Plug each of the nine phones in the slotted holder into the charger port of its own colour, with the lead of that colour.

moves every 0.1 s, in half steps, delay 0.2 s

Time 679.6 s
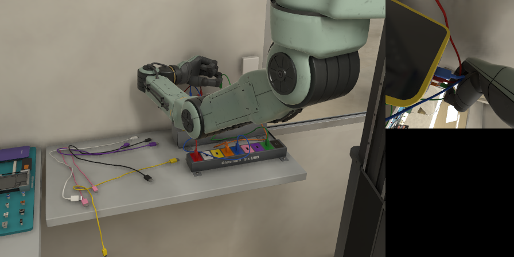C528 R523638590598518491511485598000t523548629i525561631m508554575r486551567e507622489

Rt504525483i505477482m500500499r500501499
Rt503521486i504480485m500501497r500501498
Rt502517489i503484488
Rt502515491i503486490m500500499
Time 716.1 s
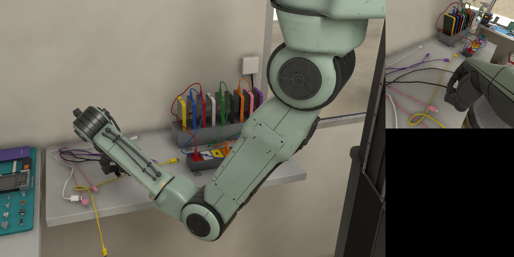C528 R443679511466591522582518554000t522548629i525562632m508554575r487552567e508655438

R496530502492516506500t506530477i508471474
R499522501495510503500
R499514501497506500500t505527481i507474478
R499506501499502499500t504523484i506477481m500501498r500501498
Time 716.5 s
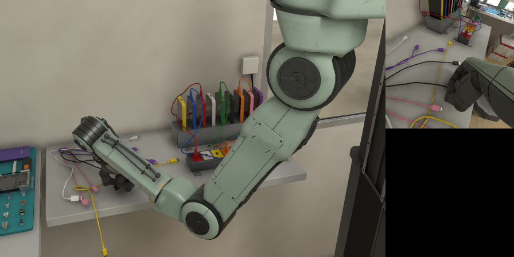C528 R442688510463590523589527537000t522549629i525562632m508554575r487552567e508654440

R500502500499500499500t503519488i505480485m500501497
Rt502515490i504484488
R500500500t502513492i503486490m500499500r500500501
Rt501510494i502489492m500499503r500499502
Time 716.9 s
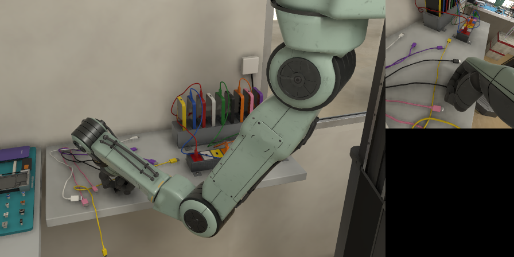C528 R442690511464591522590528534000t522548629i525562632m508555574r487553566e507654440

Rt501508495i502490493m500499504r500499503
Rt500504496i501495495m500499506r500498505
Rt498497498i497504497m500498509r500497508
Rt497492500i495512499m499500509r500498507
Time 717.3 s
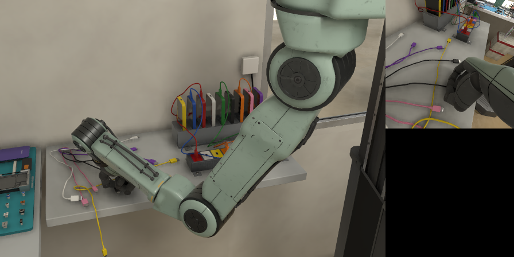C528 R442690511464591522590528534000t524548629i528562632m508554575r487552567e507654440

Rt499491501i497513500m499500507r500499507
R500496500i498509501m500500506r500499506
R500494500t500497500i499505501m500500503r500499504
R500490500500496500500m500500502
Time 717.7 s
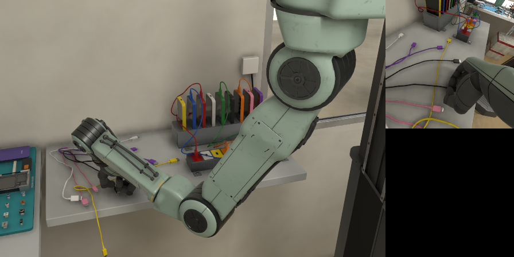C528 R442690511464591522590528534001t522541629i525570630m508553585r487549576e507654440

R501486501501492499500i500499500m500500501
R501484501504482498500i500499500
R501482501506470500500
R501486501507458498500
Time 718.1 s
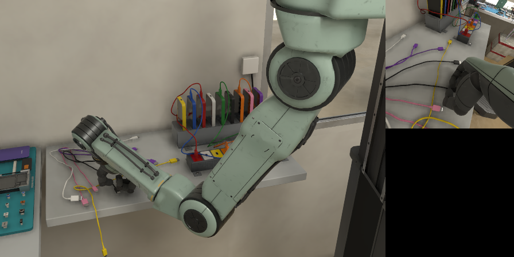C528 R442688511464591521589527537006t522538629i524575631m508553589r487548580e507654440

R500492503508450497500
R502496504510444495500
R500496506511440497500
R500496503510438498500
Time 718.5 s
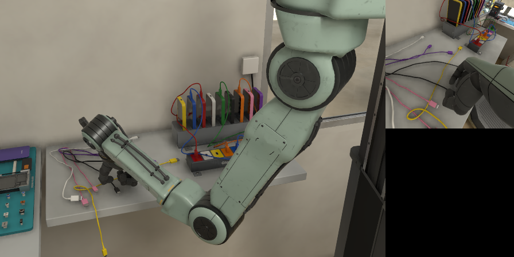C528 R442685511460591514574523564006t522538629i524574631m508553589r487548580e513657437

R500498503510438498500
R499498504511438497500
R499498504511438497500
R499498504511438497500
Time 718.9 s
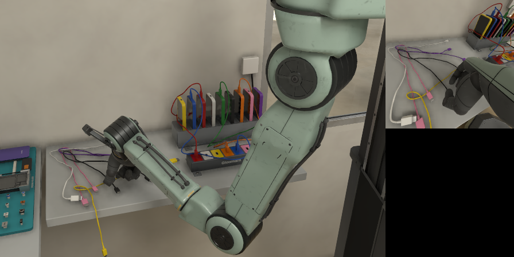C528 R442685511459591501536515592006t522538629i524574631m508553589r487548580e523661434

R500498503510438498500
R499496504510438498500
R499496504510438498500
R497498503511438497500
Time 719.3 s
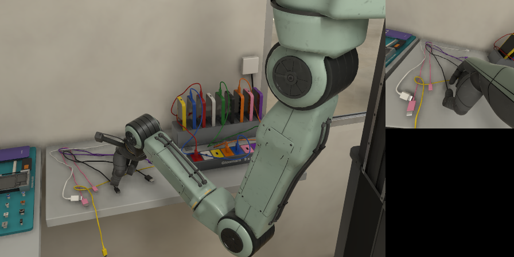C528 R442684512465593490490507599006t522538629i524574631m508553589r487548580e528662434

R497498503511438497500
R497496503510438498500
R499496501508438497500
R496496502510440495500
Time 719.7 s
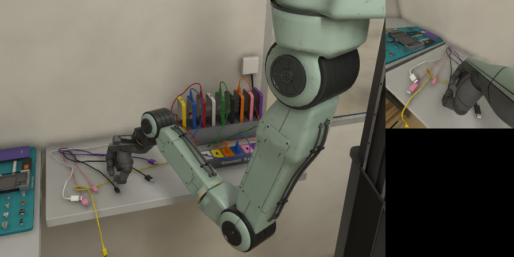C528 R442684512474595483445500583006t522538629i524574631m508553589r487548580e529661438

R496498502510440495500
R497498500510438495500
R497496500511438497500
R499496501510440498500
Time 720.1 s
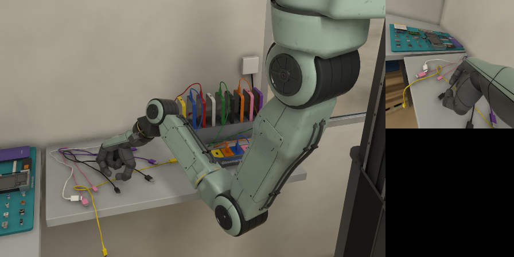C528 R442683512486597481413497549006t522538629i524574631m508553589r487548580e525658447

R499498501508442497500
R497498500507450495500
R499498499505460497500
R499498499504472498500
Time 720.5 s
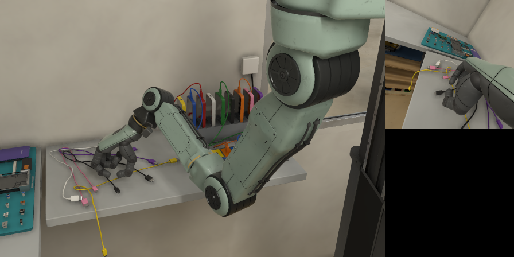C528 R442683513497599484400498504006t522538629i524574631m508553589r487548580e520652457

R499498499504482498500
hold
hold
hold
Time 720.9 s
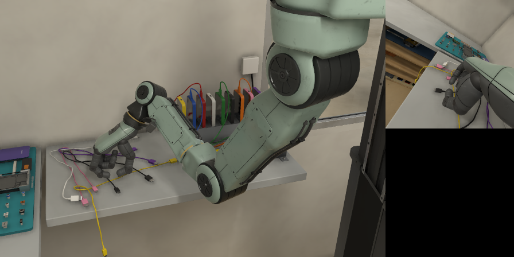C528 R441682513502599488402500480006t522538629i524574631m508553589r487548580e516649462

R500506500500494500500
R497514500500486500500
R497522500500476500500
R497530500500470500500
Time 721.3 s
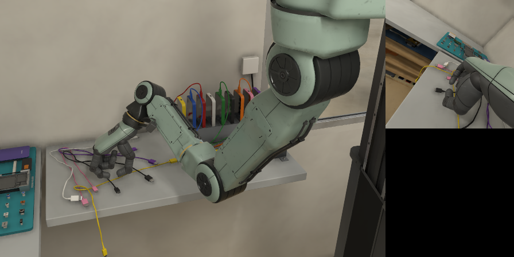C528 R441683513503599489403500478006t522538629i524574631m508553589r487548580e516648463

R496532499500474500500
R499530499500482500500
R501520499500492500500
R501512499
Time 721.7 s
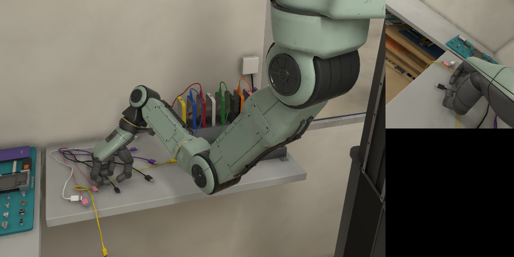C528 R441689513505599489409500459006t522538629i524574631m508553589r487548580e512645466

R501506499500500500500
hold
hold
Rt500502500i500497500
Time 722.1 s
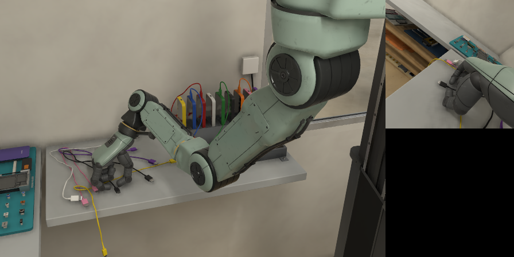C528 R441692512505599489410500456006t522538628i524574630m508553589r487548580e512644467

Rt500504500i500495500
hold
Rt500503500i500495500
Rt500503500i500496500
Ri500496500
Rt500503500i500496500
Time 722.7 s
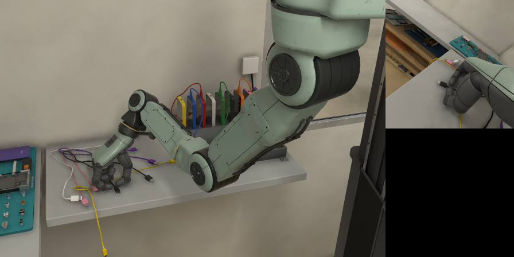C528 R441692512505599489410500456000t522542628i524569630m508553589r487548580e512644467

Rt500503501i500496501
Rt500503501
Rt500504500i500497500
Rt500504500i501495499
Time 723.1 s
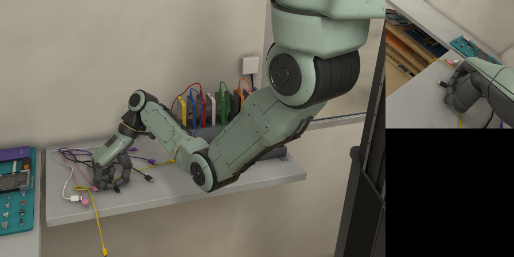C528 R441692512505599489410500456000t522546628i525564630m508553589r487548580e512644467

Rt500505500
Rt501505497i501494497
Rt502517490i503484489m500500497r500501497
Rt505527481i506475480m500500496r500500496
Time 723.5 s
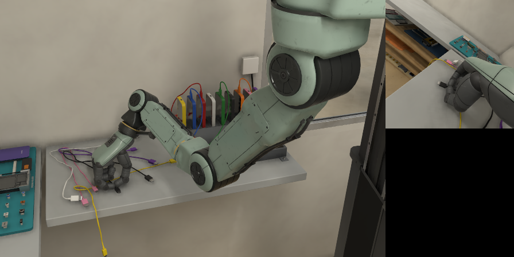C528 R441692513505599489410500456000t522547630i525563632m508553589r487548580e512644467

Rt505530478i507472477
Rm500500496r500500497
Rm500500496r500500497
Rr500500497
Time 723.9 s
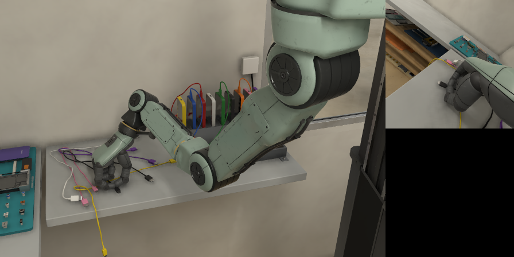C528 R441692513505599489410500456000t523548629i525562631m508553586r487548576e512644467

Rm500500496r500500497
Rm500500496r500501497
Rr500501497
Rm500500497r500501497
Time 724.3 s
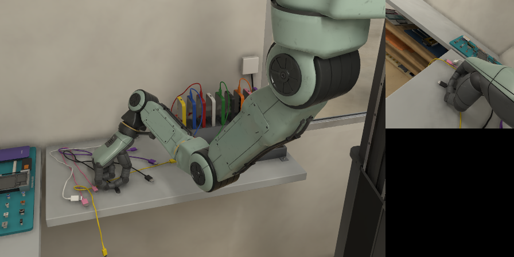C528 R441692513505599489410500456000t523548629i525562631m508553582r487548573e512644467

Rm500501497r500501497
R500500497
R500492497r500502499
R500482500
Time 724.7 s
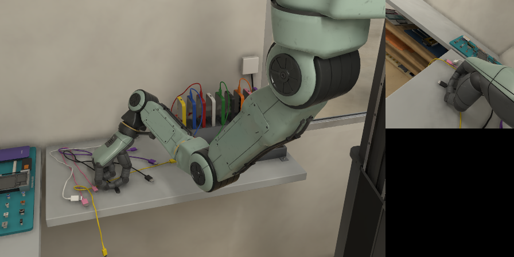C528 R441692513505599489410500456000t523548629i525562631m508553577r487550569e512644467

R500470500t505530478
R500472500t504527481i506475480m500501499r500501499
R500486500t503523485i505478484m500501497r499501497
Rt502520488i504481487
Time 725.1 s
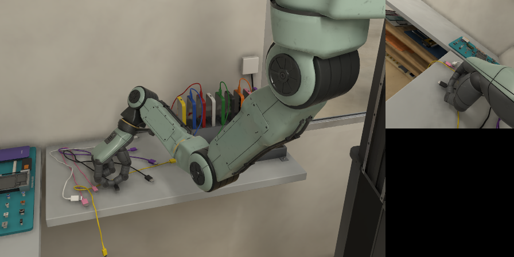C528 R441688512505599489410500456000t523548629i525562631m508554576r487552568e512644467

Rt502516491i503485490
Rt502515491m500500501r500500501
hold
hold
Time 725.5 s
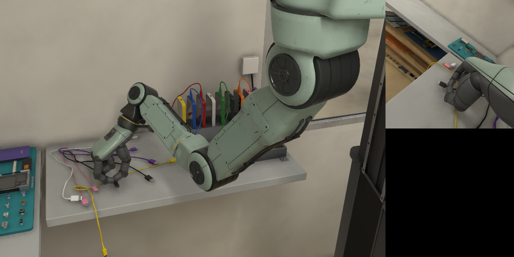C528 R441686512505599489410500456000t523548630i525562631m508555573r486552565e512644467

R500488500503502500500m500499501
R501472501507506498500
R502452504511510497500r500499501
R502434507514516496500t502517489i503484488
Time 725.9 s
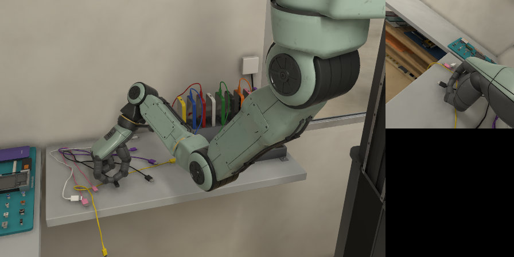C528 R441685512505599490410500456000t523548630i526562632m508555575r486552566e512644467

R503412511520522496500t503520487i504481486
R508396515525526496500t503523485i504479484m500500501
R518392522530528500500t504525482i506476481
R530394529533530502500t504528480i506474479
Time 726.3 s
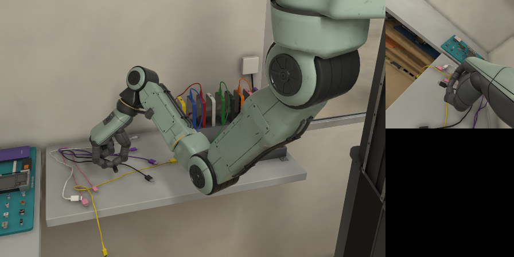C528 R442671515507600501405507468000t523548630i525562631m508554575r486552567e511645465

R542402537536532502500t505530477i507472476
R552408544536530502500
R564418549536530502500
R574426552535530499500
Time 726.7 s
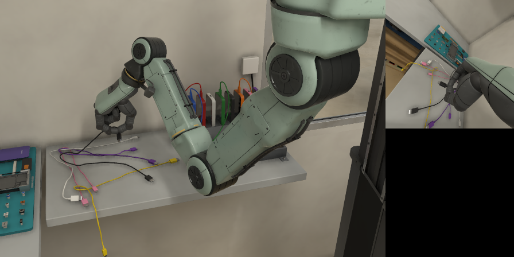C528 R448647522509597524401510494000t523548629i525562631m508554576r486552567e511645465

R584440553532528494500
R590452553528528490500
R594468554523530486500
R599480554519530485500
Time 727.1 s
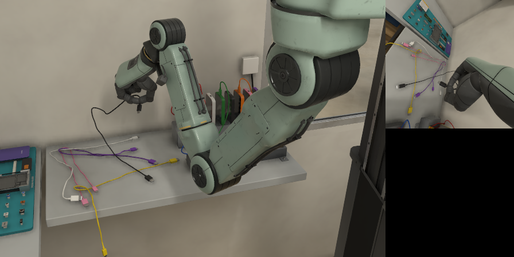C528 R464630534516588545402508518000t523548629i525562631m508554576r486552567e513645466

R605488553516530482500
R611496553513530482500
R611500553513530482500
R609500554516530485500
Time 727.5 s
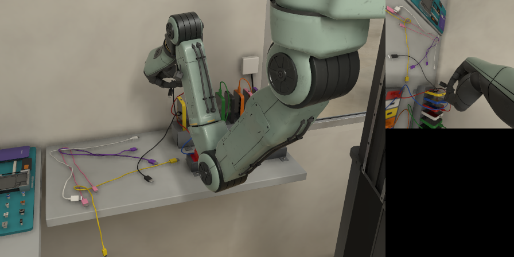C528 R487624546535578551410513542000t523548629i525562631m508554576r486552567e518646469

R609500554519528488500
R610502557523528489500
R599504564526528489500
R585506570528528490500
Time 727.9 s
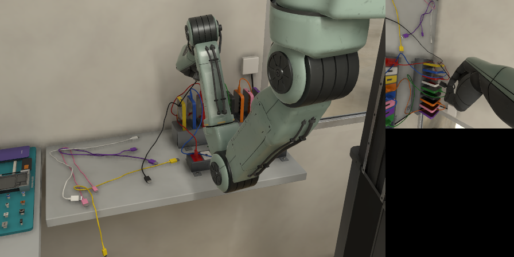C528 R512623557554568550423515562000t523548629i525562631m508554576r486552567e525647469

R563510580529528488500
R541518587529528488500
R517530590528526490500
R498542587526524491500
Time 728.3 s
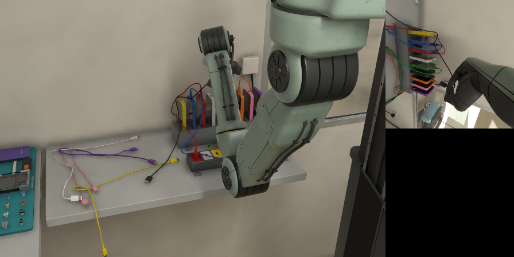C528 R532623572569554548440505580000t523548629i525562631m508554576r486552567e531650468

R490550571521518492500
R488554553517512493500
R491550532511508497500
R495542517505504497500
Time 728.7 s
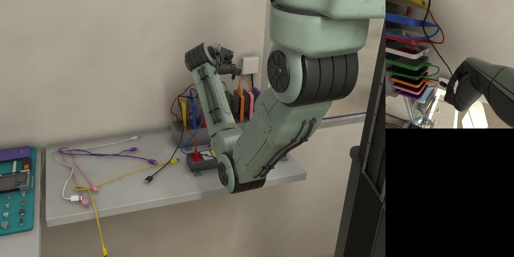C528 R534630590581542542457493590000t523548629i525562631m508554576r486552567e528648470

R499528507t505529478i507473477
R500518500t504525482i506476481m500501498r500501499
Rt503522486i505479485m500501497r500501497
Rt502518489i504483488
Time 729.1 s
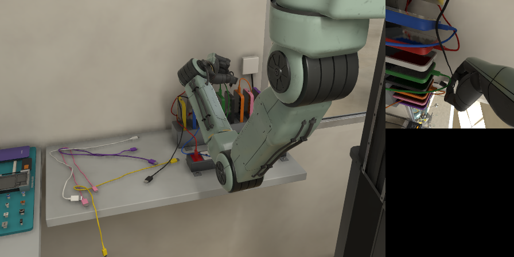C528 R533639595583538540461489591000t523548629i525562631m508554576r486552567e527648470

Rt502515491i503485490m500500499r500500499
Rm500500501r500500501
Rt502516490
Rm500500502
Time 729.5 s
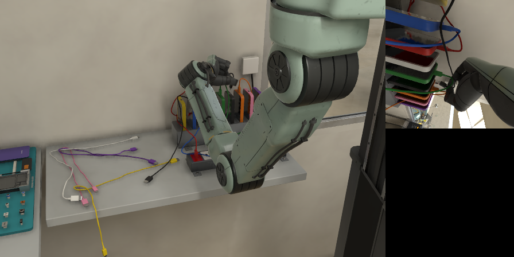C528 R533640595583538541460489591000t523548630i525562631m508555573r486552565e527648469

R500500500r500500501
hold
R497500500500502494500
R494500498498504487500
R490502496495508482500
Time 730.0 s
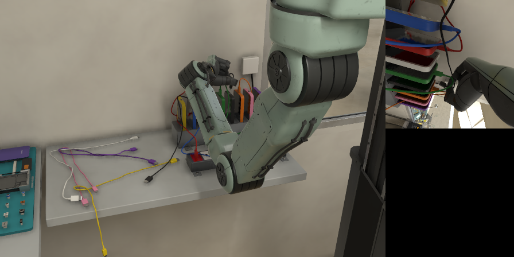C528 R533640595583538541460489591000t523548630i526562632m508555575r486552567e527648469

R490504496493510475500
R491502498493510478500
R491502498496506486500m500499500
R497500497498502493500
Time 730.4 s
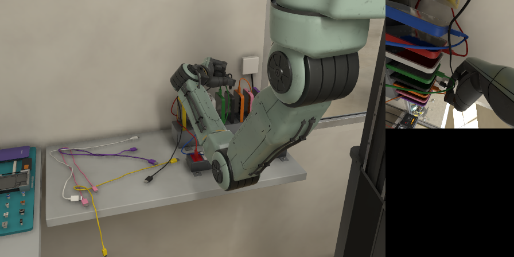C528 R532640594590527535464498593000t523548630i526562632m508555575r486552567e524646471

hold
hold
R500500500
hold
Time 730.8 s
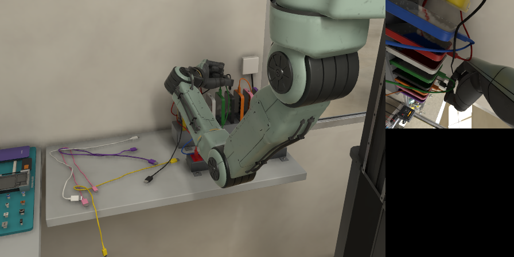C528 R531640594592521532467502594000t523548630i526562632m508554575r486552567e523645472

hold
hold
R500506500501496499500
R499512499501492496500
R501512499
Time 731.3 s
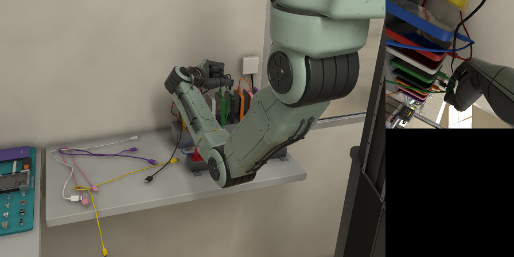C528 R531640594592521532467502594000t523548630i526562632m508554575r486552567e523645472

R501510499t502517489i503484488
R501510499t503520487i504481486
R501512499t503523484i504478483
R503512500t504526482i506476481
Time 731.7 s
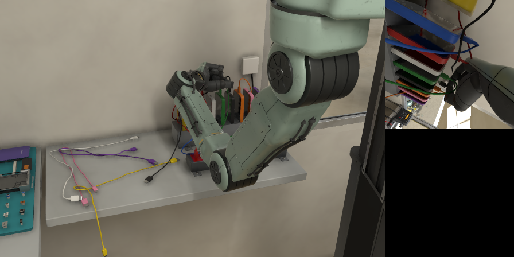C528 R530642594591520535464502593000t523548630i525562631m508554575r486552567e524647470

R503512500t505528479i507474478
R503512500t505530477i507472476
hold
hold
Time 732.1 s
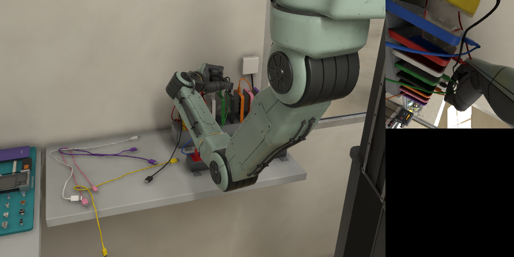C528 R530643594591521535464501593000t523548630i525562631m508554575r486552567e524647470

R503514500
R503520500
R503522500
R503524500
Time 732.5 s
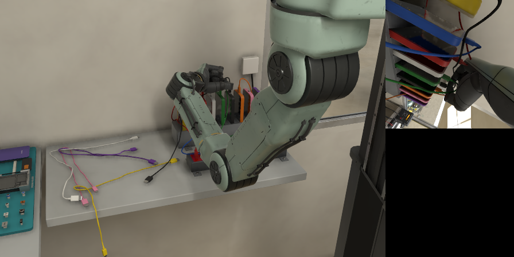C528 R530643594591521535464501593000t523549630i525562631m508554575r486552567e524647470

hold
hold
hold
R504520498
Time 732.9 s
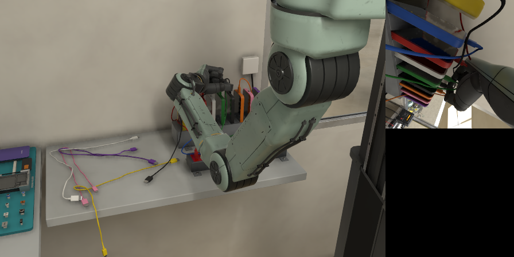C528 R530644594591521535464501593000t523549630i525562631m508554575r486552567e524647470

R504522498
R503522500
R503524500
hold
